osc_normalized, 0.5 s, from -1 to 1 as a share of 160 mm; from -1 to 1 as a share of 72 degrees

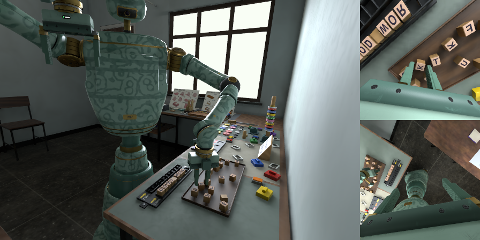R 385 -147 469, 0 0 -100, 0 -100 0, 110. L 415 265 39, -2 0 -100, 9 100 0, 31. Base. Camera 965 6 437, -93 27 -24, 27 96 4

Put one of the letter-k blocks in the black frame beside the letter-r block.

[0.000, 0.000, 0.000, 0.000, 0.000, 0.000, -1.00, -0.002, 0.001, -0.056, 0.003, -0.008, 0.000, 0.76, 0.000, 0.000, 0.000]
